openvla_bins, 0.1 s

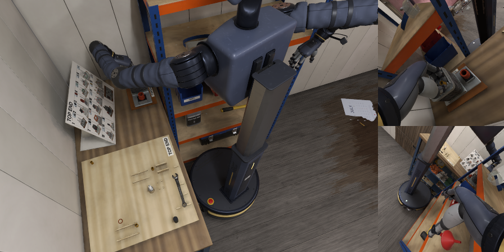R 600 -323 1260, 4 55 83, -88 41 -24, 96, tips 15 -12 123, 21 106 124, 4 106 125, -13 107 122, -28 104 102. L -340 -285 1338, 3 53 85, -97 20 -9, 3, tips 16 -37 124, 24 -57 125, 5 -53 124, -10 -42 56, -22 -42 51. Base. Camera 1135, -4 -55 -83

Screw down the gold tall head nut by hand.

128 128 128 128 128 128 255 128 128 128 128 128 128 128 128 128 128 128 128 128 128 128 128 128 128 128 128 128 0 128 128 128 128 128 128 128 128 128 128 128 128 128 128 128 128 128 128
